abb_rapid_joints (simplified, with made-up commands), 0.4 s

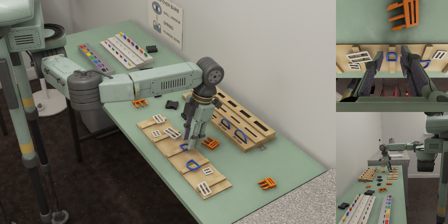R joints 79 103 -92 87 -79 102 -9, 633 -340 41, -22 -6 -97, 28 -96 0, 38. Torso joints 587. Base. Camera 306 -1285 901, 21 77 -60, 97 -26 0
MoveAbsJ [79.2,102.6,-92.2,87.4,-79.3,101.7,-8.7], v10, fine, tool0;
g_MoveTo 38.4;
Set_torso [587.2];
Set_base [0.0,0.0,0.0];

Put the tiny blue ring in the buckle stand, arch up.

MoveAbsJ [78.9,101.9,-93.2,87.6,-80.0,101.2,-8.5], v30, fine, tool0;
Set_base [-0.2,-0.1,0.0];
